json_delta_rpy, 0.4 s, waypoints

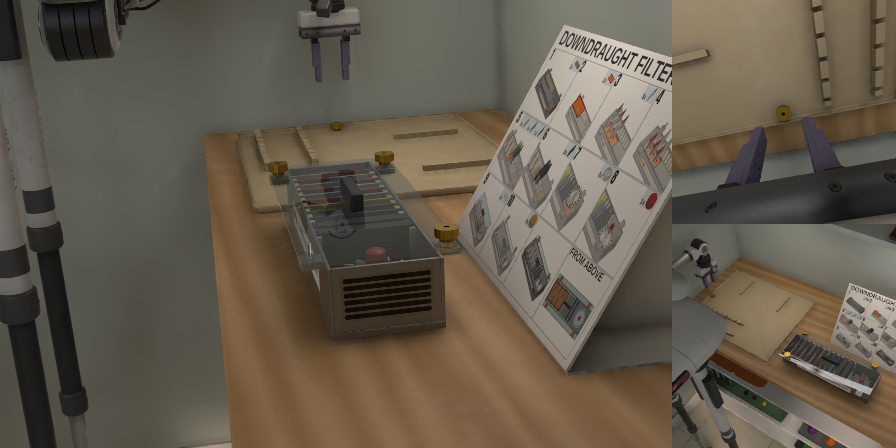R 655 359 917, 0 0 -100, -100 0 0, 40. Base. Camera 393 -1544 1232, 12 94 -30, 99 -15 -6

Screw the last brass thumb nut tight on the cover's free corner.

{"arm": {"position": {"x": 1.6, "y": 19.2, "z": -41.8}, "rotation": {"roll": 0.3, "pitch": 0.0, "yaw": -0.2}}, "base": {"forward": -0.1, "left": 0.0, "turn_left": 0.0}}
